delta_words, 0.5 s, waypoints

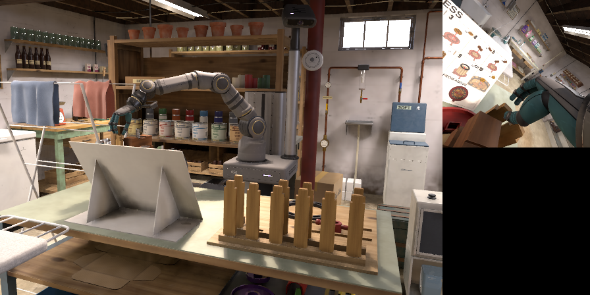R -394 191 1462, -15 98 -15, -68 -21 -71, 22, tips 12 22 105, 20 56 105, 5 56 105. Base. Camera 461, 0 17 99, 100 -1 0

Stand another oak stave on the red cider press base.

R right 157 near 111 tipnear 2 ccw 4 tipright 3 open 1t500500500i500501500m500501500 B500500500
